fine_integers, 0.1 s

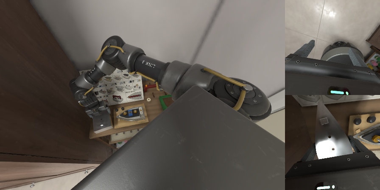R 508 -13 886, 1 0 -100, -34 -94 0, 99. L -57 452 487, 0 0 -100, 93 -36 0, 110. Base. Head -40 55. Camera 106 -46 1527, 44 -37 -82, -64 -77 0
50789,-1339,88561,-30922,5380,-115,9916,-5731,45195,48725,25933,17691,22,11000,0,0,0,-6975,9591

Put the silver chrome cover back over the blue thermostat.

48769,-4699,91249,-31397,888,81,9125,-5747,45189,48746,25936,17693,29,11000,15,0,4,-6972,9591
